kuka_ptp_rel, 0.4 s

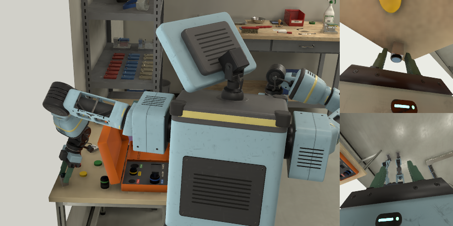R joints 98 37 -70 119 -81 107 -97, 355 -142 297, 0 0 -100, 1 -100 0, 58. L joints 13 104 -52 101 -102 58 -35, 176 669 38, -25 29 -93, -75 -66 0, 48. Torso joints 512. Base. Camera -1269 -52 1052, 89 17 -41, 20 -98 3

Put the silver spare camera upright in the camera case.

L: PTP_REL {A1 -0.13, A2 -0.49, A3 0.39, A4 -0.26, A5 -0.48, A6 0.78, A7 0.15}
L: GRIP(42.9)
